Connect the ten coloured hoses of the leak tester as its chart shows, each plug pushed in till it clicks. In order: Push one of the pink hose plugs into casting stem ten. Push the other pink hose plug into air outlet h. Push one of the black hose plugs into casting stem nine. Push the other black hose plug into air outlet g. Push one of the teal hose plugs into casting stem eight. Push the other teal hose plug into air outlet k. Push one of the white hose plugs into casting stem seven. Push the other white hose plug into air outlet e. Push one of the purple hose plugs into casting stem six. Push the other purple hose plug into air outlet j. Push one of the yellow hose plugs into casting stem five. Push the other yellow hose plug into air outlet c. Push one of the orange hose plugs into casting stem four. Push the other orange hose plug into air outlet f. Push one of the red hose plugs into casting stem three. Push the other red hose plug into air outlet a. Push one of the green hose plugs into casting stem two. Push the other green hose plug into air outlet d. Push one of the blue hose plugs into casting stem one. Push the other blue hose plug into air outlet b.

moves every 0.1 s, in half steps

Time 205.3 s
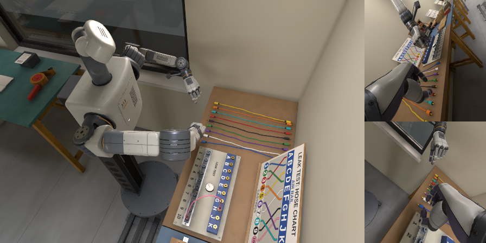C554 R496772423497600501519500598014t517527606i517567607m506544574r490540566l478539559e484661345 L497772487531592475479532592012t515473624i515434626m506457574r490460566l479460559e407724546

R500500500 B500500575
B500500570
B500500562
L501500498500500500500 B500500552
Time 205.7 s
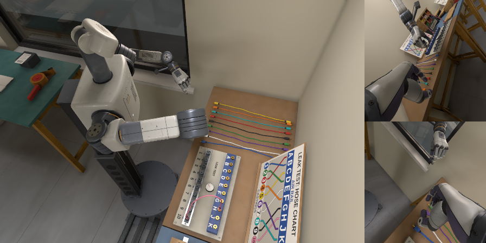C554 R495772442497600500500500600014t517527606i517567607m506544574r490540566l478539559e498661364 L483772505535592482461532587012t515473624i515434626m506457574r490460566l479460559e382724545

B500500538
B500500524
hold
hold
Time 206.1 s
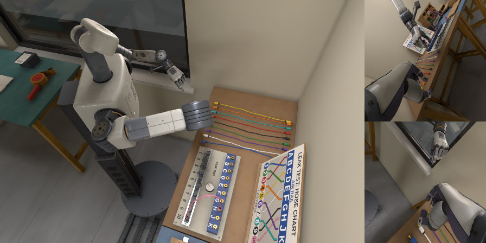C554 R494772448497600500494500600014t517527606i517567607m506544574r490540566l478539559e502661372 L478772510536592484456532584012t515473624i515434626m506457574r490460566l479460559e373724543

hold
hold
hold
R526512513500508506500
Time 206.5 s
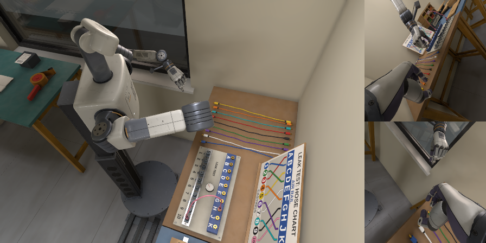C554 R494772447497600500494500600014t517527606i517567607m506544574r490540566l478539559e502661371 L478772510536592484456532584012t515473624i515434626m506457574r490460566l479460559e373724543

R557522523502518513500
R577528533502522515500e499518555
R577530533502522515500e505538531
R579534532502524515500e509558514
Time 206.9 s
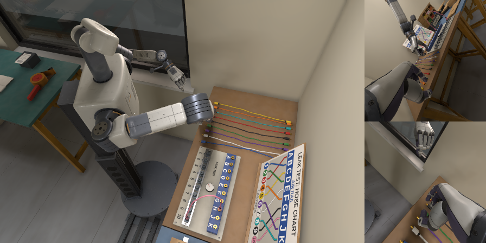C554 R507778454486599502508499600014t517527606i517567607m506544574r490540566l478539559e502664381 L478772510536592484456532584012t515473624i515434626m506457574r490460566l479460559e373724543

R584534532503528518500e508564515
R587534534503528518500e507574517
R582532535502526515500e504574520
R571530531504524514500e501568520
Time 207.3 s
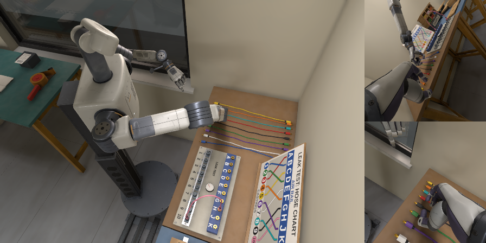C554 R523784460476597507526499597014t517527606i517567607m506544574r490540566l478539559e503677385 L478772510536592484456532584012t515473624i515434626m506457574r490460566l479460559e373724543

R558524527502520513500e497558519 Le498502499
R545518518502514510500e494546513
R526508510502508504500e498528509
Re500512500
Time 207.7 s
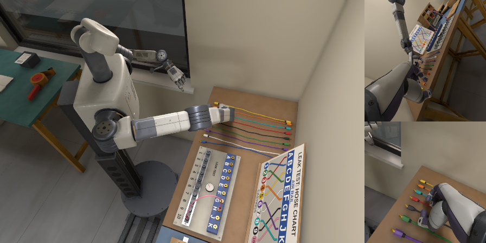C554 R530788464470595510534500594014t517527606i517567607m506544574r490540566l478539559e502687388 L478772510536592484456532584012t515473624i515434626m506457574r490460566l479460559e373724543

hold
hold
hold
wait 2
R503500500
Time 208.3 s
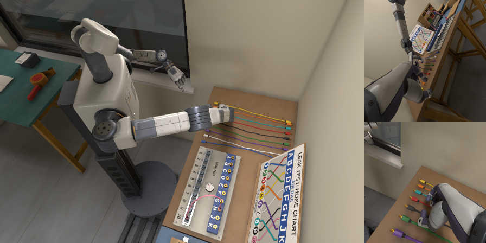C554 R531787464471595511534500594014t517527606i517567607m506544574r490540566l478539559e503687388 L478772510536592484456532584012t515473624i515434626m506457574r490460566l479460559e373724543

hold
R501502498
hold
hold
R500504500t500501500i500499500
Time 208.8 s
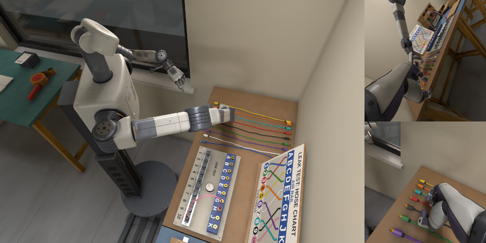C554 R531788463471595511534500594014t517527606i517567607m506544574r490540566l478539559e503687388 L478772510536592484456532584012t515473624i515434626m506457574r490460566l479460559e373724543

R494522500t500502499i500498499
R489544504t500501500i500499500e494540498
R486556504e494558498
R492552503e491556495
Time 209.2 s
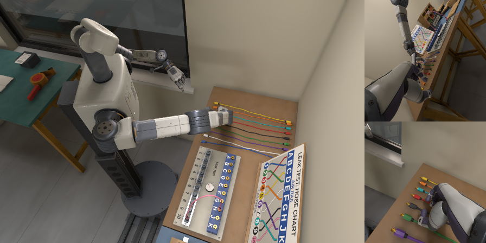C554 R529794464471595511534500594013t517528606i517567607m506544574r490540566l478539559e502694388 L478772510536592484456532584012t515473624i515434626m506457574r490460566l479460559e373724543

R494546500e491550498
R497538500e491544498
R499530502e491536498
R499522502500502500500e493528496
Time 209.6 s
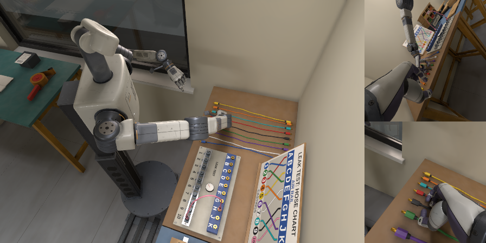C554 R528802464471595511534500594013t517528606i517567608m506544574r490540566l478539559e500703387 L478772510536592484456532584012t515473624i515434626m506457574r490460566l479460559e373725543

R489512504e498514496
R478506507e501504490
R469500510e504498490
R469500510e502500489
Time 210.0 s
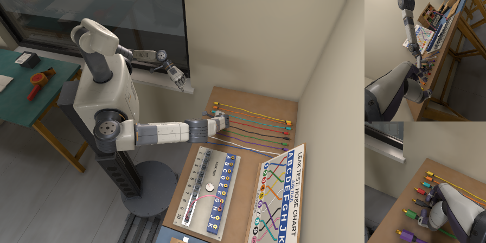C554 R525804465471595511534500594013t517528606i517567608m506544574r490540566l478539559e500705386 L478772510536592484456532584012t515473624i515434626m506457574r490460566l479460559e373724543

R479504508e500504494
R490508505e498514499
hold
hold
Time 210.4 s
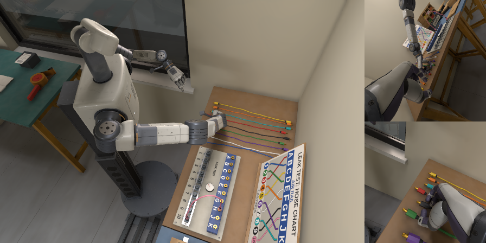C554 R523804466471595511534500594013t517527606i517567608m506544574r490540566l478539559e500706385 L478772510536592484456532584012t515473624i515434626m506457574r490460566l479460559e373724543

R498504499
hold
Rt501499500
Ri500500501
